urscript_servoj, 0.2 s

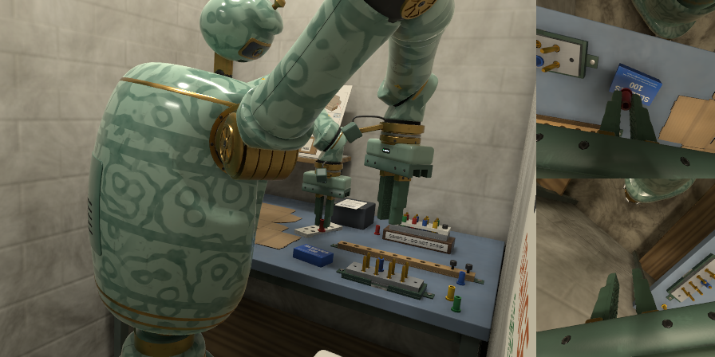R joints 10 128 14 142 147 -80 72, 313 -288 1030, -1 0 -100, -1 100 0, 19. L joints 126 17 -118 118 124 -74 148, 395 53 912, 0 1 -100, -59 81 1, 12. Torso joints 257. Base. Camera -148 -834 1203, 39 90 -18, 92 -39 7
servoj([0.1789, 2.2415, 0.2432, 2.4768, 2.5721, -1.3985, 1.2645]) # right
rq_move(210) # right
servoj([2.2016, 0.2968, -2.0645, 2.0596, 2.1636, -1.2845, 2.5886]) # left
rq_move(226) # left
set_torso([0.257])
set_base([0.000, 0.000, 0.0000])

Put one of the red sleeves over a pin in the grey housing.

servoj([0.1794, 2.2398, 0.2420, 2.4764, 2.5721, -1.3988, 1.2635]) # right
servoj([2.1558, 0.1797, -2.0342, 1.8636, 2.2204, -1.3137, 2.5277]) # left
rq_move(255) # left
set_base([0.000, 0.000, -0.0001])
